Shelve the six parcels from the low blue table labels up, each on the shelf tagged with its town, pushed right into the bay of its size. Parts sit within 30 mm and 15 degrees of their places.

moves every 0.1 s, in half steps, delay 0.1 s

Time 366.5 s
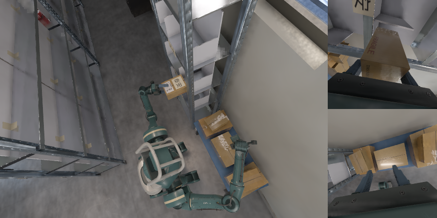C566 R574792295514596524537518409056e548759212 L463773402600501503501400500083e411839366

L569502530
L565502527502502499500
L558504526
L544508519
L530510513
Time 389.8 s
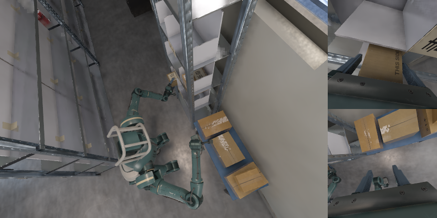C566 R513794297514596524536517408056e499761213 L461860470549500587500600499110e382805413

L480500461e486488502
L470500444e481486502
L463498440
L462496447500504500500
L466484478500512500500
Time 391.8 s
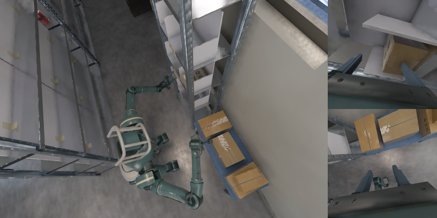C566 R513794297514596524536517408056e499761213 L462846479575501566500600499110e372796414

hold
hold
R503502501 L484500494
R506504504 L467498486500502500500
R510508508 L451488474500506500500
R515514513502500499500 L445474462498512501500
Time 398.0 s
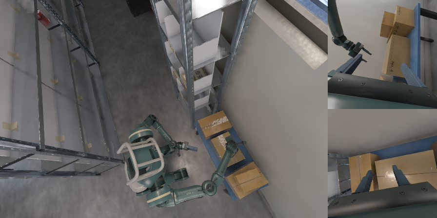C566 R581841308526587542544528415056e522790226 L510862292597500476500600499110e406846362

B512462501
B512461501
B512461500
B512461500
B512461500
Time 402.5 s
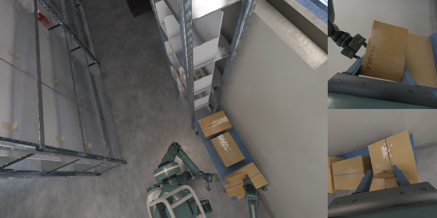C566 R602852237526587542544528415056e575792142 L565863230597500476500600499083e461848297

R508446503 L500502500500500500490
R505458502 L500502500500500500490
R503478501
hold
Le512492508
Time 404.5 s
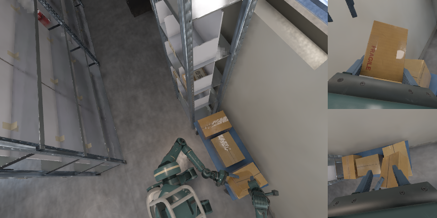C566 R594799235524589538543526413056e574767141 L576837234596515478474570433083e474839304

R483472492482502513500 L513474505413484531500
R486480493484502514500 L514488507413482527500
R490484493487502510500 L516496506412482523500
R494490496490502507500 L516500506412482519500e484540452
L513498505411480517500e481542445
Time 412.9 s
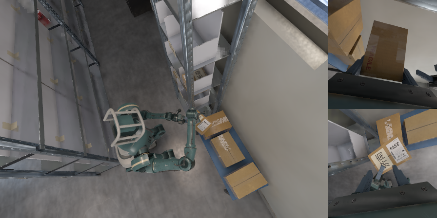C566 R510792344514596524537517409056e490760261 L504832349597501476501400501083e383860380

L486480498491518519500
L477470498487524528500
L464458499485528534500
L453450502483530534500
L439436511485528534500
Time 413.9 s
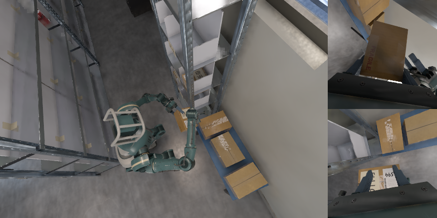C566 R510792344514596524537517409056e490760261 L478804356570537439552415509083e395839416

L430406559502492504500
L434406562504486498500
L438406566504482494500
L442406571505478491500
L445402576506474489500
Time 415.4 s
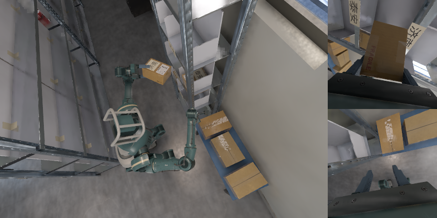C566 R510792345514596524537517409056e490760261 L431730418597521511519404518083e365787442

L456414582510460484500e514456498
L464414580511458486500e538456502
L470412582512452488500
L481414579513450490500
L496420572515450493500
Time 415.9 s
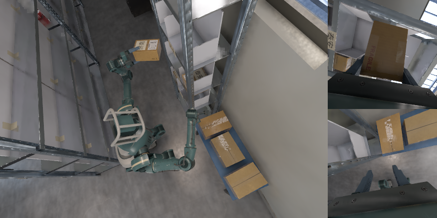C566 R510792344514596524537517409056e490760261 L421707441586508551502401512083e368773441

L513430562514452496500
L525440550513454499500
L528454531512464501500
L524468518508478503500
L516482506504490500500
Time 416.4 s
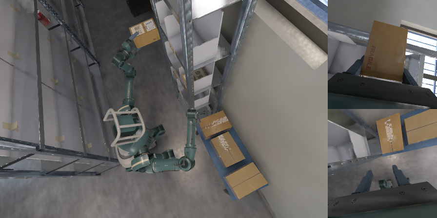C566 R510792344514596524537517409056e490760261 L425692455559501581499400502083e381761438

L507494501504496498500
hold
hold
L512498501
L526498508
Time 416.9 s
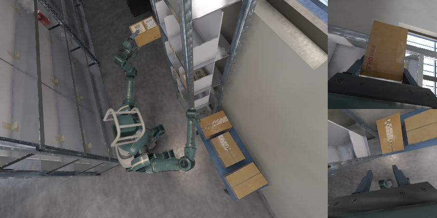C566 R510792345514596524537517409056e490760261 L426690456556500583499400501083e383759438

L545500517
L559500523503502501500e517504499
L568502528e519502498
L568500528
L570500527
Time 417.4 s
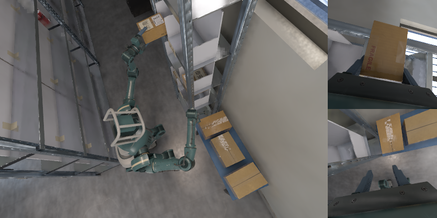C566 R510792345514596524537517409056e490760261 L441691462557500582500400500083e387760437

L568500528
L565502527
L557504524
L542508516e512500497
L529510511
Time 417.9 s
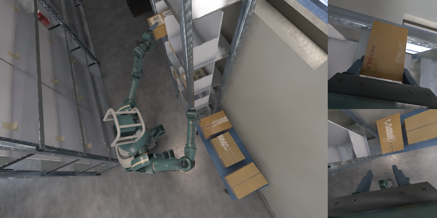C566 R510792344514596524537517409056e490760261 L458692469557500582500400500083e396760435

L513508505
L505508502500502500527
hold
hold
hold
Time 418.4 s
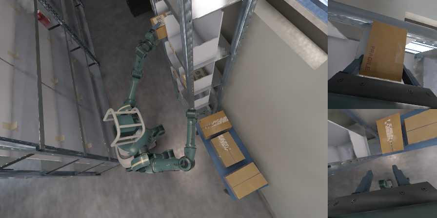C566 R510792344514596524537517409056e490760261 L461694470557500582500400500097e396761435

hold
hold
L499500498
L492502488
L481500473
L468500455
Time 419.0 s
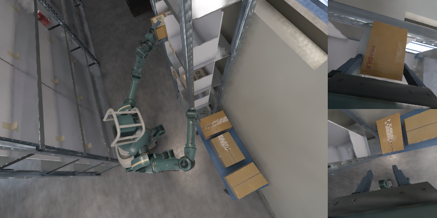C566 R510792344514596524537517409056e490760261 L460694469557500582500400500110e396761435

L460498446
L460488461500506500500
L465476490500514500500
L470462525500522500500
L475452551500528500500
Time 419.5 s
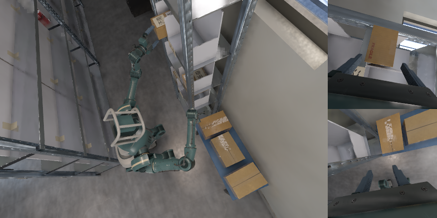C566 R510792344514596524537517409056e490760261 L451691460561500579499400500110e393760436

L482452557500528500500
L493458552500526500500
L517474541500516500500e502476490
L539488533500506500500
L554496526
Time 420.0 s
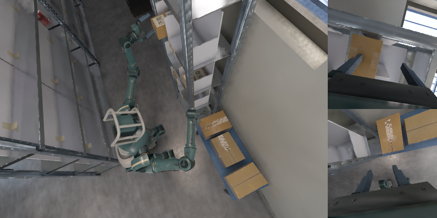C566 R510792344514596524537517409056e490759261 L448681473577501563500400501110e391754434

L557500522502500499500
L549500519
L542502518
L528500513
L519500507
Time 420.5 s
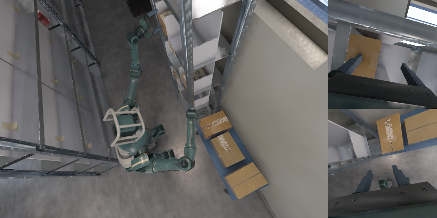C566 R510792344514596524537517409056e490759261 L461680479578500563500400500110e397751431

L508500503
hold
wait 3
L501500502
L499500503
hold
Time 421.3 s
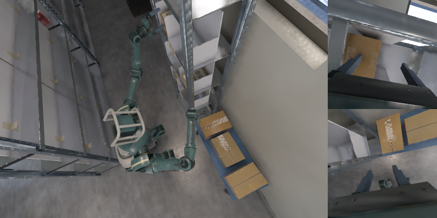C566 R510792344514596524537517409056e490759261 L463680480578500563500400500110e399750430

hold
R498502501 L484500494
R495506504500498500500 L468502484
R491514509501496502500 L453510469499506503500
R488520512499494503503 L450524453500512504500e461530525
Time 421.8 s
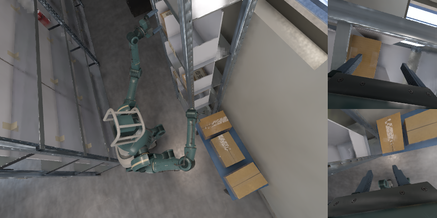C566 R509793345513596524538517409056e491760261 L459681477578500562500400500110e397752431

R484526514499494503500 L468544435502522508500
R480532518500492504500 L499566421503532512497
R477542522501490506500 L523582412507540515500
R472548526501488506504 L532594408509542515500
R470550529500488504500 L533600410513542518500e467564520
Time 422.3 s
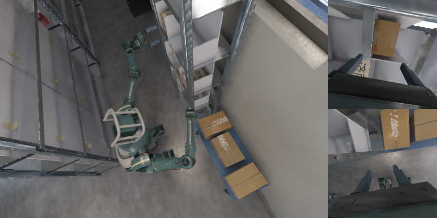C566 R504802350507597524544519412063e492764264 L456696458591506540508400495107e389764438

R468550530501488506500 L530604413516540519497
R467550529501488506500 L526610422516536519500
R470548525501488506504 L525616429518532520500
R470546525501488506500 L523620436521528521500
R472544524503490505500 L522622443522524523497
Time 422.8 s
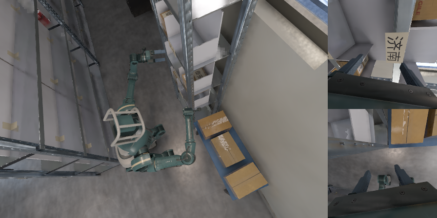C566 R496815358499597525553522418067e493771270 L463726437598519512521405475104e378781442

R473544523502490504500 L519624451522520523500e439524497
R473542523500490504504 L516628459523518522500
R475540523501492506500e498518519 L515630466523514522500
R475540523503492505500 L514630469522514523497
R474538521503492505500 L512630474522512523500
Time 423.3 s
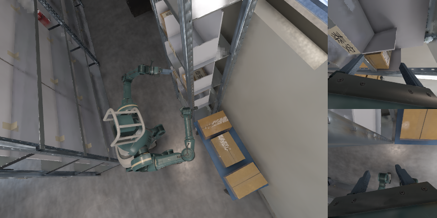C566 R488827364492596526559525423071e492778275 L467760425593537502533419452098e362787441

R474538521502492504504 L510630478521512521500
R477538522502494504500 L510630480523510520500
R475538523503494505500 L509630482523510520500
R475538523504494505500 L509632485520510519500
R477538522503494503500 L508632488520508519500
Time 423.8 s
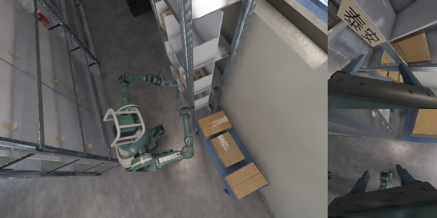C566 R482837370486595527563529428075e491785281 L470795419584554502541438433098e355788440

R478538523502494504500 L508630488519508518500
R478538523502494504500 L506630489519508518500
R476538524504494505500 L505630487518508516500
R478536523504494505500 L505628487518508516500
R478536523503496503500e490518520 L506622489517508514500e526548495
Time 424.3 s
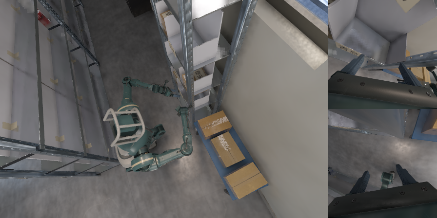C566 R476848376481594528566534432075e489792286 L471831416575566506543458420098e360798440

R481532520503496503500e491516518 L505608491515508513500
R485522516e492512512 L503578492510506508500
R491514509 L500550496507504506500
R495506504 L499524498
R498502501
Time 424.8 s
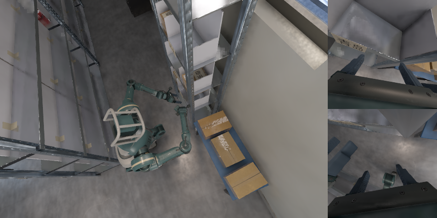C566 R472854380479593529567536435075e487796290 L472853414570571509542471414098e365808438

hold
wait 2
B500498500
B500494500
B500488500
B500483500
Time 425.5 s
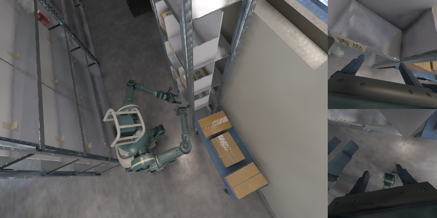C566 R472854380479593529567536435075e487796289 L472853413570571509542470414098e365808437

B500479500
B500475500
B500472501
B500469501
B500466500
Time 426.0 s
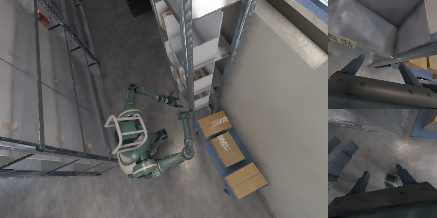C566 R476854369479593530567536435075e492796279 L477853402570571510542470414098e370808426

B500464500
B500463500
B500463501
B500463501
B500463500
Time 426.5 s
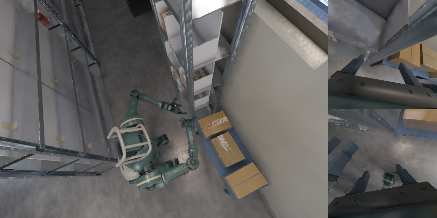C566 R484854351479593530567536435075e499796261 L484853384570571510542470414098e377808408

B500465500
B500467500
R498500501500498500500 B500469501
R500500500 B500472501
B500476500
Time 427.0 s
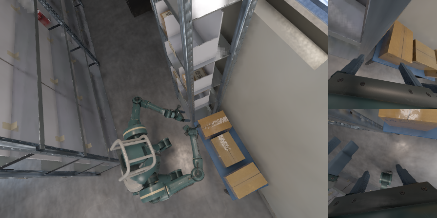C566 R491854334479593529567536435075e506796244 L491853367570571510542470414098e384808391

B500480500
B500484500
B500489500
B500494500
B503497500
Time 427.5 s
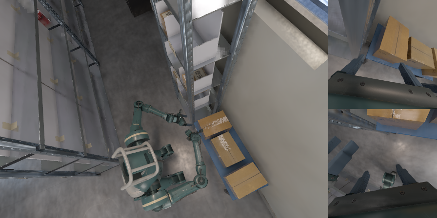C566 R494854324478593529567536436075e510796234 L495853357570571510542471414098e387808381

B512497500
B526493500
B540489501
B550486501
B555485501
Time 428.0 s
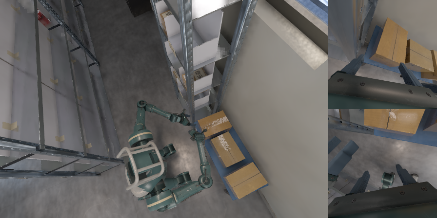C566 R505854325479593529568536436075e520796235 L505853358570571510542470414098e398808382

B555485500
B549486500
B539489500
B525493501
B510497501
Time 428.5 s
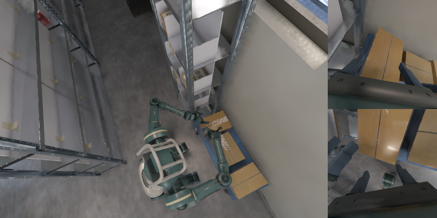C566 R533854329478593529568536436075e548796239 L533853362569571510542471414098e425808386

L498498501500500500500
hold
L500500500
hold
hold
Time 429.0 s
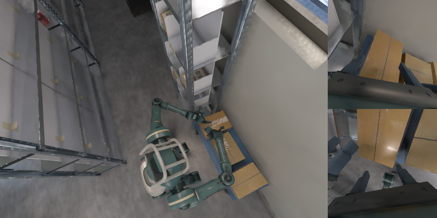C566 R535854329478593529568536436075e551796239 L535853362569571510543471414098e428808386

Le498508496
Le496524491
Le492540484
Le493550479
Le495554474
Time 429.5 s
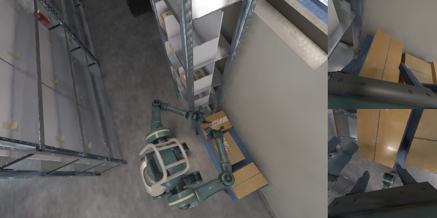C566 R535854329478593529568536436075e551796239 L535853362569571510543470415098e427813384

L502500499e496558469
Le498562463
Le500564458
Le502566453
Le507566448
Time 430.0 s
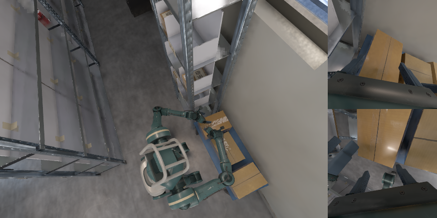C566 R535854329478593529568536436075e551796239 L535853362569571510543470415098e426829375

L500500500e513566441
Le516564435
Le521562431
Le520546444
hold
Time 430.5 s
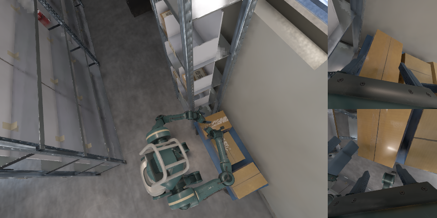C566 R535854329478593529568536436075e551796239 L535853362569571510543470415098e429846359

hold
hold
R514502496 L505502497
R531506490 L512502497497500499500
R554514484499500503500 L517496494497498497500
